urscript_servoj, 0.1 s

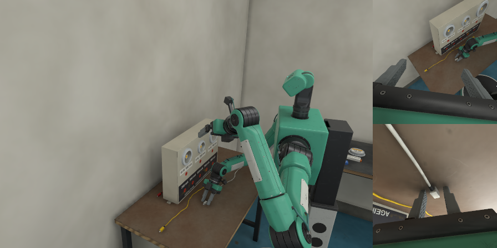R joints 25 21 -59 103 33 -66 -2, 488 32 16, 25 46 -85, -88 47 -1, 33. L joints 14 81 42 123 -61 90 -18, 386 386 615, 56 -54 -63, -81 -54 -25, 110. Torso joints 741. Camera 206 1312 1048, 28 -88 -38, -95 -31 1
servoj([0.4352, 0.3686, -1.0247, 1.7954, 0.5759, -1.1461, -0.0379]) # right
rq_move(178) # right
servoj([0.2404, 1.4072, 0.7396, 2.1533, -1.0581, 1.5628, -0.3165]) # left
rq_move(0) # left
set_torso([0.741])

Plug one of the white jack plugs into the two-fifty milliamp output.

servoj([0.4359, 0.3661, -1.0279, 1.7831, 0.5761, -1.1474, -0.0408]) # right
rq_move(184) # right
servoj([0.2393, 1.4118, 0.7357, 2.1498, -1.0571, 1.5583, -0.3189]) # left
